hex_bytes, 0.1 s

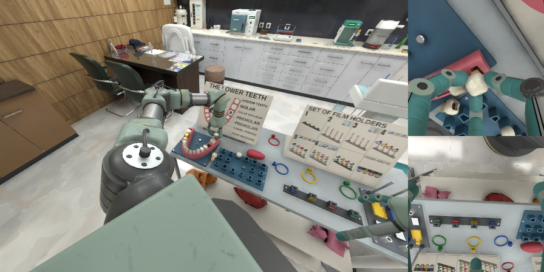R 404 391 59, 0 100 0, -58 0 82, 142, tips 0 -82 147, 71 41 147, -71 41 147. L 72 576 566, -1 100 1, 62 0 79, 23, tips 0 20 146, 17 -10 146, -16 -9 146. Base. Head 54 46. Camera 646, 0 72 69, 100 0 0

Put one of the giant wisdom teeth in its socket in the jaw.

8008008008008008000008008008008008008008008008007FB803844800800800F0D800800800800800800800800800800800800800800
